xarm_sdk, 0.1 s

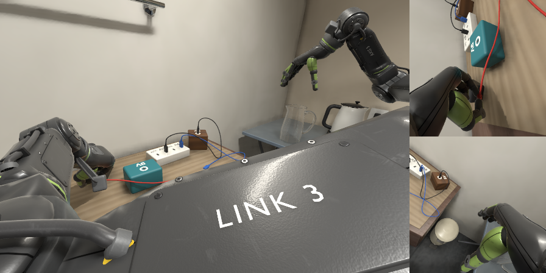R 414 -303 314, 0 0 -100, 100 0 0, 96, tips 15 -12 123, 21 106 124, 4 106 125, -13 107 122, -28 104 102. L 629 363 65, 47 20 -86, -40 92 0, 1, tips 17 -34 107, 19 -54 109, 6 -45 62, -10 -43 56, -22 -42 50. Base. Camera 125 431 378, 67 -64 -38, -67 -74 5
right.set_servo_cartesian([413.5, -302.9, 314.0, -179.9, 0.0, 89.9])
right.set_gripper_position(850)
right.move_thumb(15.0, -12.0, 123.1)
right.move_index(21.1, 105.6, 124.2)
right.move_middle(4.0, 106.3, 125.3)
right.move_ring(-12.5, 106.7, 121.6)
right.move_little(-28.1, 104.3, 102.2)
left.set_servo_cartesian([628.7, 362.5, 65.0, -179.8, 30.6, -156.5])
left.set_gripper_position(8)
left.move_thumb(17.4, -33.7, 107.1)
left.move_index(18.9, -54.3, 108.9)
left.move_middle(6.0, -45.0, 62.4)
left.move_ring(-10.0, -43.4, 55.7)
left.move_little(-22.0, -42.1, 50.4)
base.move(0.0, 0.0, 0.0)

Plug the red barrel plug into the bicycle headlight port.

right.set_servo_cartesian([413.3, -302.8, 314.2, -179.9, -0.1, 90.0])
left.set_servo_cartesian([635.8, 359.0, 69.9, -179.6, 24.7, -148.9])
left.set_gripper_position(0)
left.move_thumb(18.3, -45.0, 100.3)
left.move_index(20.9, -41.5, 100.9)
left.move_middle(6.0, -45.1, 62.4)
left.move_ring(-10.2, -43.6, 55.5)
left.move_little(-21.6, -42.1, 50.4)
base.move(-0.1, 0.1, 0.0)
